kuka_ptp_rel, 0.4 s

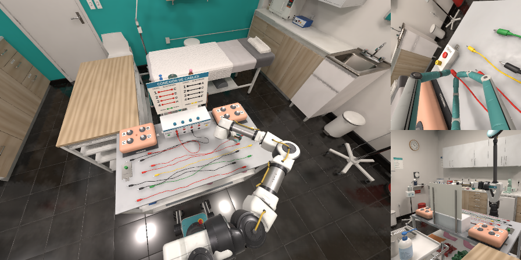R joints 105 60 -108 99 -131 105 119, 566 -520 64, 11 -75 -65, -9 64 -76, 14, tips 0 -22 199, 8 5 200, -8 5 200. Torso joints 257. Base. Camera 151 -28 968, 53 -14 -84, -27 -96 0

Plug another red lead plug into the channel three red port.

PTP_REL {A1 1.50, A2 -0.13, A3 0.22, A4 3.90, A5 -1.14, A6 -0.20, A7 -2.25}
GRIP(0.0)
